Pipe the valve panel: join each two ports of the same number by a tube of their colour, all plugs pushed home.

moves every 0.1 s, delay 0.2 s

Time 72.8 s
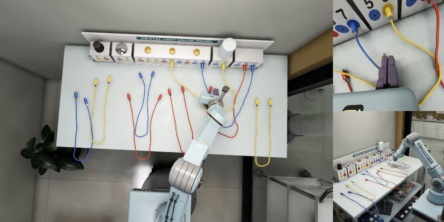C585 R560803303515564575598500481001e516716213

R497514502
R495507502
R496502501
R497501501
R497501500
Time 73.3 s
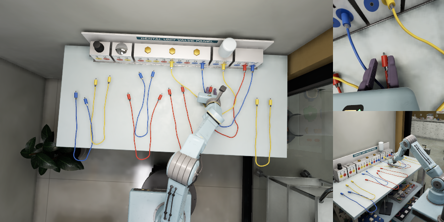C585 R559810304515564575598500481026e514721218

R499500500
hold
R500500500
hold
hold
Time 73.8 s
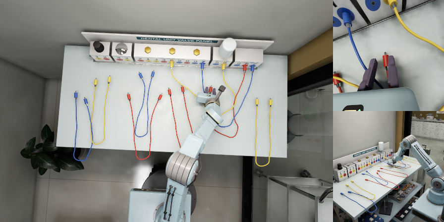C585 R558810304515564575598500481026e513721219

hold
R500502500
R501504500
R501506500500501501500
R501507500
R500507500
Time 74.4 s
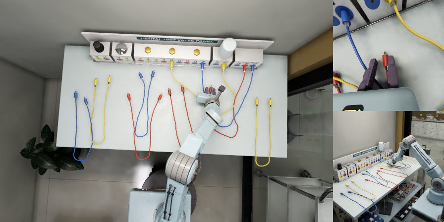C585 R558811304515564575598500481026e513722219

R500505500
hold
R499501500
R499500500500500500474
hold
